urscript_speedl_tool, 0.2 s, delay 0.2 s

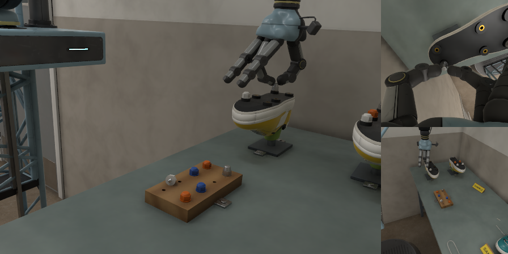R 221 122 800, 0 100 1, -90 0 -44, 10, tips 0 -18 158, 30 124 157, 0 15 160, -30 123 158. Camera 1083, 2 30 96, 100 -6 0

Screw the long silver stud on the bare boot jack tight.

speedl(in_tool([0.000, 0.000, 0.000, 0.00, 0.00, 0.25]), a=5)
rq_move(255)
set_thumb([0.000, 0.005, 0.000])
set_index([0.000, 0.000, 0.000])
set_middle([0.000, -0.011, 0.000])
set_ring([0.000, 0.000, 0.000])
